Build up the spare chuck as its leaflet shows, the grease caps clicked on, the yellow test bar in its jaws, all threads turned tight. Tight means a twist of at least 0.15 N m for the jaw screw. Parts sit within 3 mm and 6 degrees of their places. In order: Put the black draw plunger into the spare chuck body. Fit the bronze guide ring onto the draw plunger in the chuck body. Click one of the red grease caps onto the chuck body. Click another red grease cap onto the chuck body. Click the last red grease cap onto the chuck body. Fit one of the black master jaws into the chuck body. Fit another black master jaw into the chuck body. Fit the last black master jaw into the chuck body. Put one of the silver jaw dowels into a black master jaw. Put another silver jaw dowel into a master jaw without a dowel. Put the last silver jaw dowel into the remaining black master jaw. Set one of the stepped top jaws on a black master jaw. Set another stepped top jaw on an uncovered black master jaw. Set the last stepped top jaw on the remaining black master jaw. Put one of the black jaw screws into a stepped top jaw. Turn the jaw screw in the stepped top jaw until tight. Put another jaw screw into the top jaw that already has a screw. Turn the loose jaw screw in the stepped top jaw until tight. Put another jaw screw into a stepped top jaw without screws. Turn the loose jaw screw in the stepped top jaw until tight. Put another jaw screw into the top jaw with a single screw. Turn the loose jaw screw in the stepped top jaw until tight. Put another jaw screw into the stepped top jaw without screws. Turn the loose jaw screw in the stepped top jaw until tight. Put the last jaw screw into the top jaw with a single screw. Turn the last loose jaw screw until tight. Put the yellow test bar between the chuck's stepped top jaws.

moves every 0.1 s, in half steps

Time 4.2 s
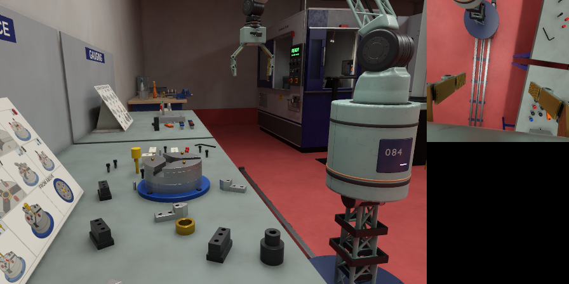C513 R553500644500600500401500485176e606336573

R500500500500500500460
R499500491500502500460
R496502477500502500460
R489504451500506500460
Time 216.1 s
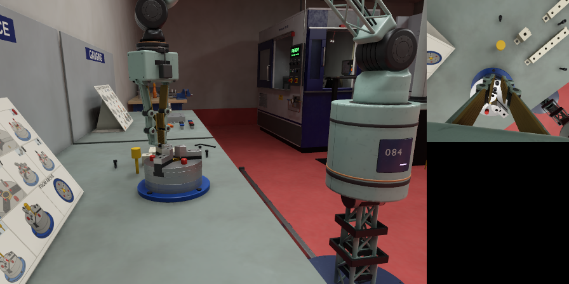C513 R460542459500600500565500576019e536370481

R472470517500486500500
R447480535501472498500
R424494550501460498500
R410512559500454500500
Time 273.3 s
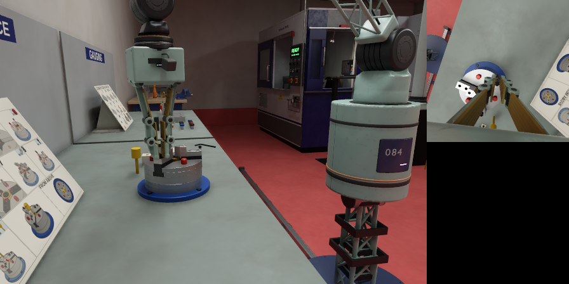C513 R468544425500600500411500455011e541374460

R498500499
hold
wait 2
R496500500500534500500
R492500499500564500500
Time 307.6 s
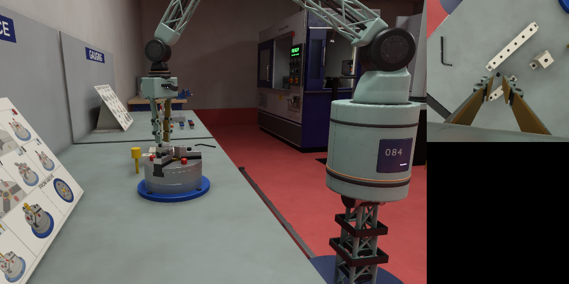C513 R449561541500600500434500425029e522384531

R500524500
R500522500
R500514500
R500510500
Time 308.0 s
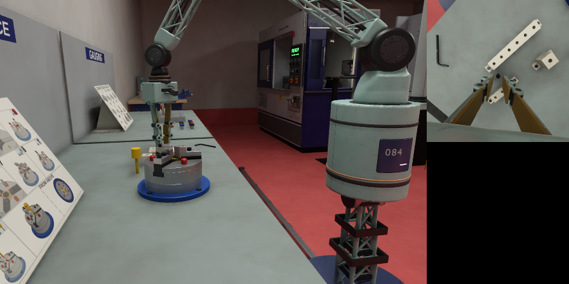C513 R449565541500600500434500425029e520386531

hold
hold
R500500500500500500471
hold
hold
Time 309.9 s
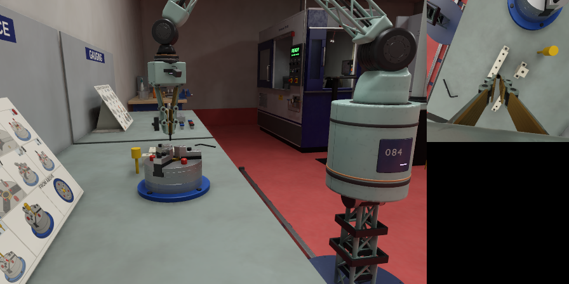C513 R460546516498600501411499455010e534368514

R547468398497544497500
R545472397497546497500
R546474396497546497500
R548476394497546497500
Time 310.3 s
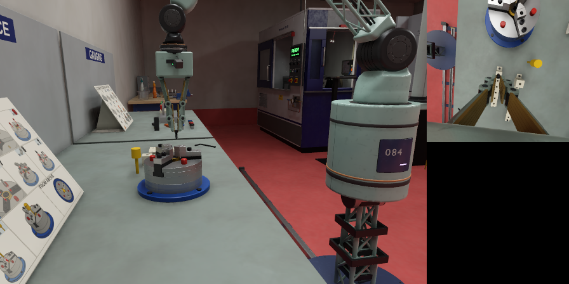C513 R470539495499600501401499486010e542361501

R548478394497546497500
R547482394497546497500
R546484396496546499500
R548488394496546499500
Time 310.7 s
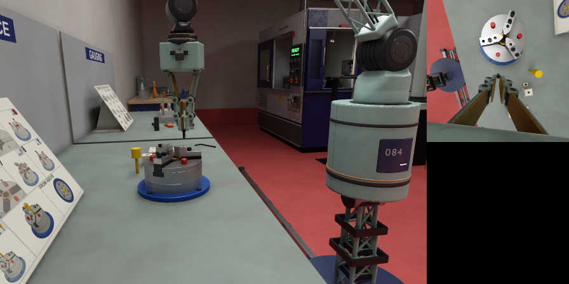C513 R480535473499600502402499520010e549356489

R548492394496546499500
R544496401497542497500
R539502412497538497500
R527510438496526499500
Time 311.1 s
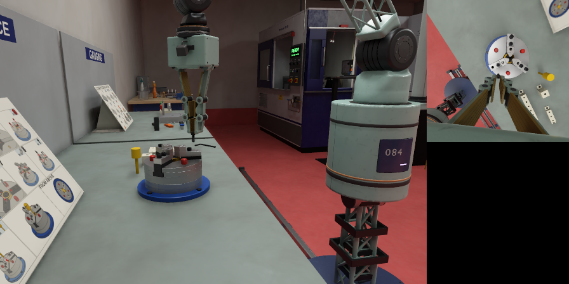C513 R489534453500600502413499549010e555355476

R514514465496516499500
R505510487
R501504498
hold
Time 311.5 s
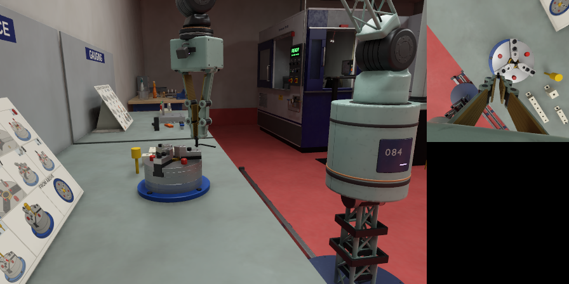C513 R491536448500600500416500555010e555355474

hold
hold
hold
hold
R500506500
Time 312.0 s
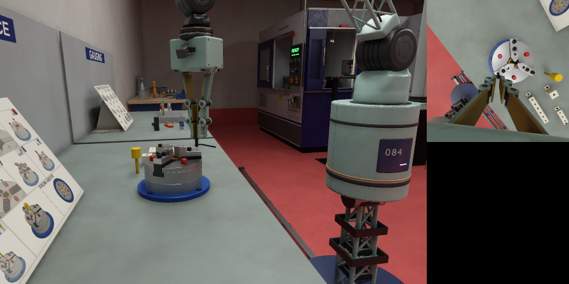C513 R491536448500600500416500555010e555355474

R498510499
R498514499
R500510500
R500508500
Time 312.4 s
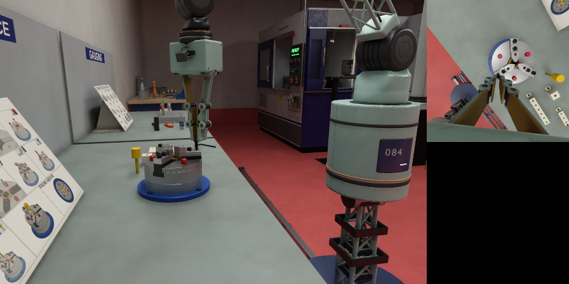C513 R491538448500600500416500555010e553357473

R500508500
hold
hold
hold
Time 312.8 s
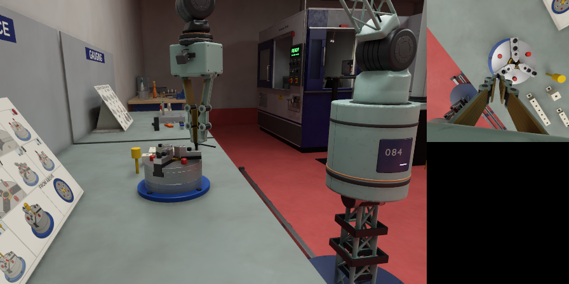C513 R491539448500600500416500555010e553357473

hold
R500506500
R502512501
R500516500
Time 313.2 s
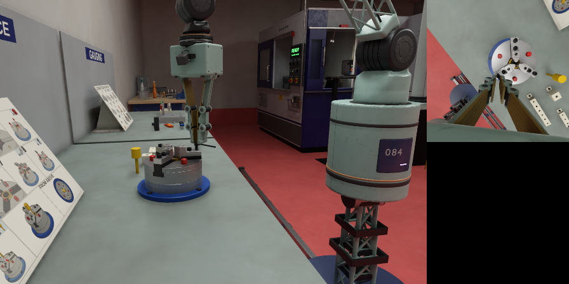C513 R491540448500600500416500555010e552358473

R500512500
R500508500
R500506500
R500504500
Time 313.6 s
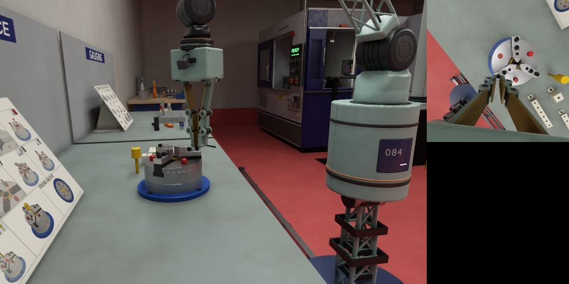C513 R491542448500600500416500554010e551359473

hold
hold
R501502498500534500500
R504502495500568500500
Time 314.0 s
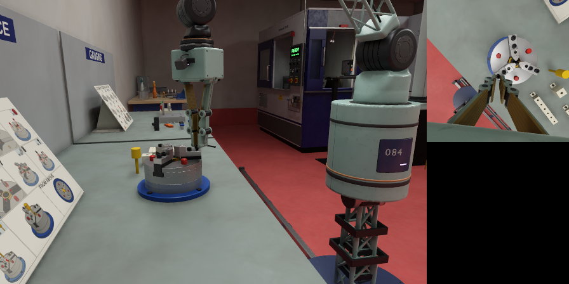C513 R491542448500600500426500567010e551359472

R505502493500582500500
R504500491500582500500
R504500491498576499510
R502500494498550499507
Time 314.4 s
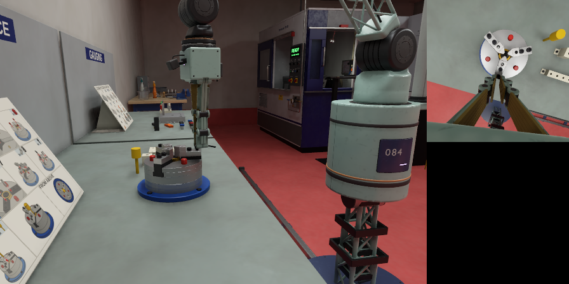C513 R492542447500600500473500596016e552359471

hold
hold
hold
R500490500
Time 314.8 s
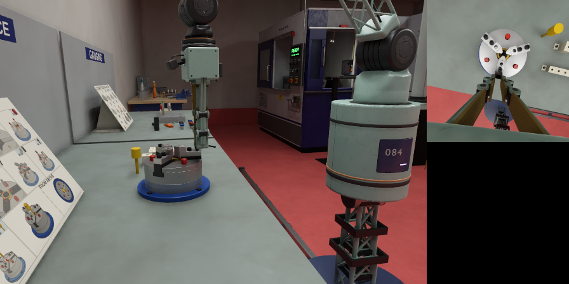C513 R492542447500600500476500597017e552359471

R498482499500496500540
R489476500500480500540
R477478497500460500540
R468484498500440500540
